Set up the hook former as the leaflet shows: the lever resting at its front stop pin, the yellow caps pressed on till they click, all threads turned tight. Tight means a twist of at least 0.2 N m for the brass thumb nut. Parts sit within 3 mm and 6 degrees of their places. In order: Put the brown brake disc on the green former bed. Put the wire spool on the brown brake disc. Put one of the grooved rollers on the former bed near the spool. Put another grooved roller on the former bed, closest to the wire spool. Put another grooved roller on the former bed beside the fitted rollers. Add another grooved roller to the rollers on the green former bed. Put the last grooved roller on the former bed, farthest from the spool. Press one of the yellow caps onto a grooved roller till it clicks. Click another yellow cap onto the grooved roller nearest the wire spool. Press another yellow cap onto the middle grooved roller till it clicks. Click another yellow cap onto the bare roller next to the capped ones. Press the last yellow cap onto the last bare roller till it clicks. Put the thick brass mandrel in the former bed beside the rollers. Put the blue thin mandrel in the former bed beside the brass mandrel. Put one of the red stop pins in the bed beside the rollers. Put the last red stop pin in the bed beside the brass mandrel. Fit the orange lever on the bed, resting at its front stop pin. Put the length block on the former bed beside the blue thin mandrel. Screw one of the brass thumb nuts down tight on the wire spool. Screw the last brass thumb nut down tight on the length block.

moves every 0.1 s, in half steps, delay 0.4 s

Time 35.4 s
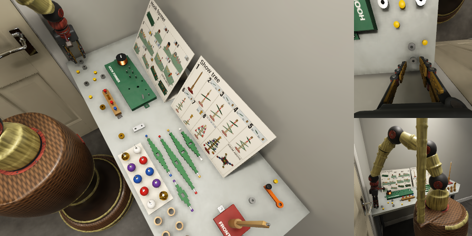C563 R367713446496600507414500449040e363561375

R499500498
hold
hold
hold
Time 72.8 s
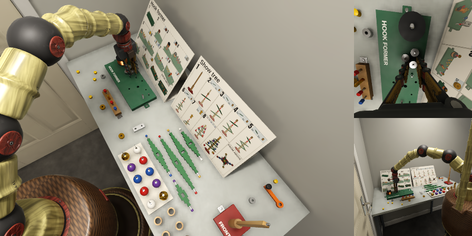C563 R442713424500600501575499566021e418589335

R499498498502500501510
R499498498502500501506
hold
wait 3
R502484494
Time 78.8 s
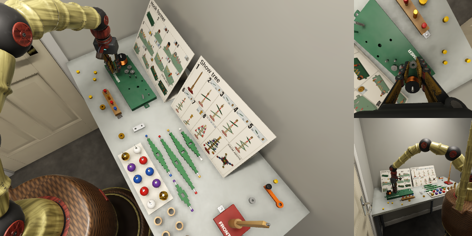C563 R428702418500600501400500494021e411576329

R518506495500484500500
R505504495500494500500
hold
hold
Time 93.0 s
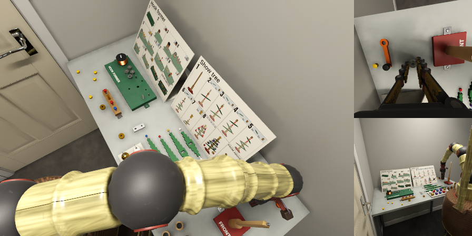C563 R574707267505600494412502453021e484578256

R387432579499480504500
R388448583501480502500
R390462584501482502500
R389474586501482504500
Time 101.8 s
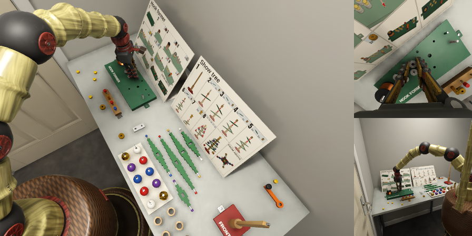C563 R446710416509600500489501401021e418582331

R501506496
R501506496
R501506496
hold
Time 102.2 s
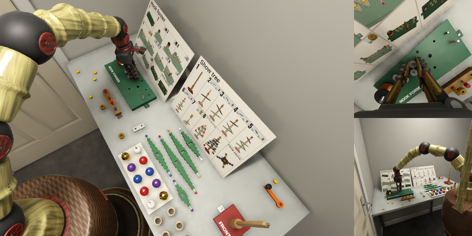C563 R447711416509600500489501401021e418583331

hold
R499498498501500498510
R499498498501500498506
R501498496500500500500
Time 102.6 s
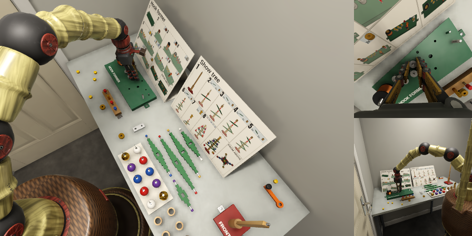C563 R447712416509600500489501401021e418583331

R501498496
hold
hold
hold
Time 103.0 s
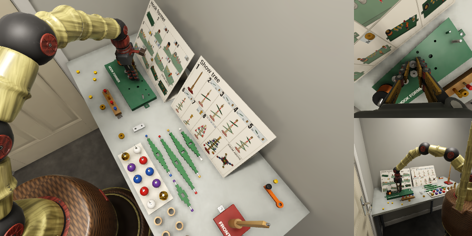C563 R447712416509600500489501401024e418583331

R499484498
R499468498500500500505
R489454501500506500500
R475452501502514501500
R455460506502526501500
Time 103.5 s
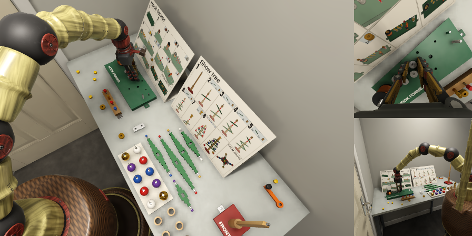C563 R447712416509600500489501401027e418583331

R437472510503536503500
R419482515503548503500
R404490517505556504500
R393496518505562505500
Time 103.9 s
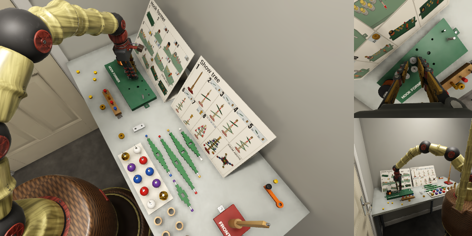C563 R443704416509600500482502402032e415578329

R391500518505564505500
R393504518503564505500
R395506521503562505500
R403508519503558505500
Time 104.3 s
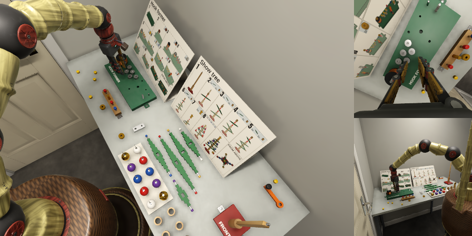C563 R425702420507600500448504415032e406578331

R418512513503550505500
R438510508503538505500
R455510504501526504500
R475508501501516502500
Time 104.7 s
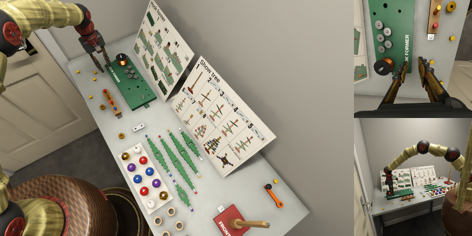C563 R402703425504600500415503447032e396581334

R490506499
R499502498
hold
hold
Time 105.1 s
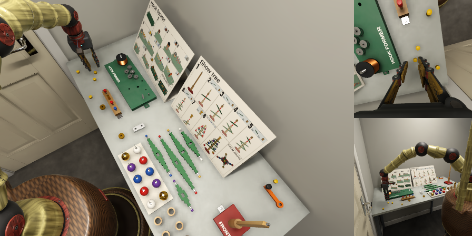C563 R390707427501600500405501470032e391584335

R499506496
R499516496
R502524494
R501526496
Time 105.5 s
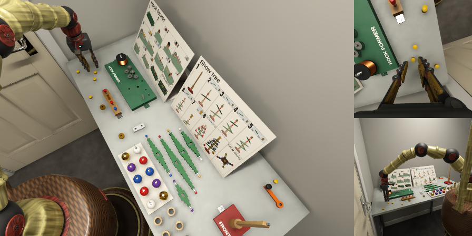C563 R389708427501600501404501472032e391585335

R502526494499500502500
R502522494499500502468
R501516496
R499508496
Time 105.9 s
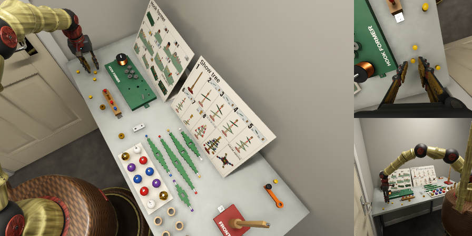C563 R390712427501600501404501472032e391587337

R499500498
hold
hold
hold
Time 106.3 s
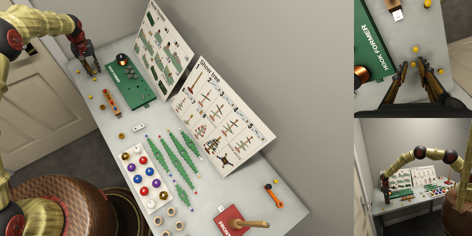C563 R390717427500600500404500472032e392590338

hold
hold
hold
hold
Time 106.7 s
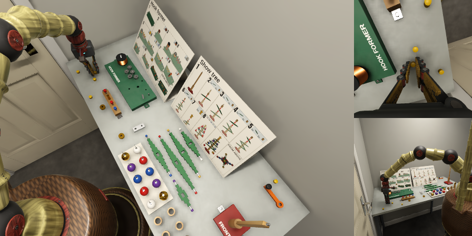C563 R390717427500600500404500472015e392590338

hold
R501482496
R503466497
R513452497500496500500
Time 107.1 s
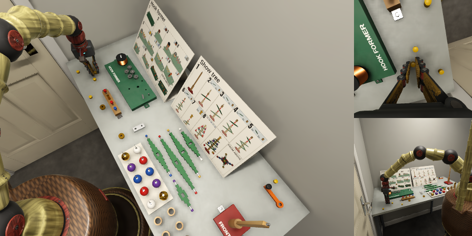C563 R390717427500600500404500472014e392590338

R528450495500494500500
R549450495500492500500
R566454493500490500500
R585464492500486500500
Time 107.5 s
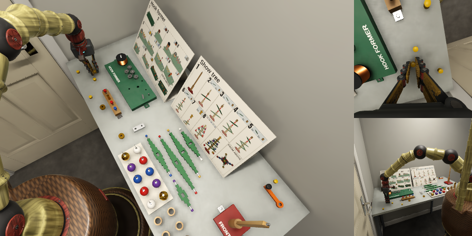C563 R390713427500600501404500471014e392587336

R598474492500482500500
R605488489498482499500
R602496491501482498500
R591504492501484498500
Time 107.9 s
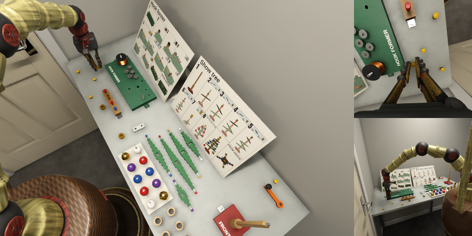C563 R401704426500600501406500465014e399581334

R574506494501488498500
R554508494501490498500
R538508496
R519506497501496498500
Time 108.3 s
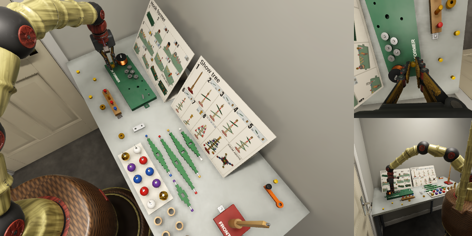C563 R423703425500600501412500453014e410582333

R507504496
R499500496500500500500
hold
hold
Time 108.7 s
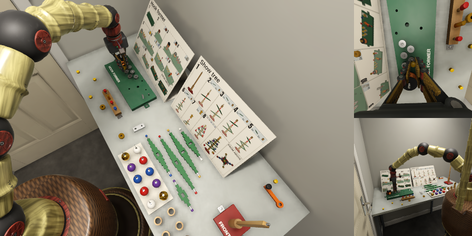C563 R434705424500600500415500447014e414584334

hold
R501496498
hold
hold
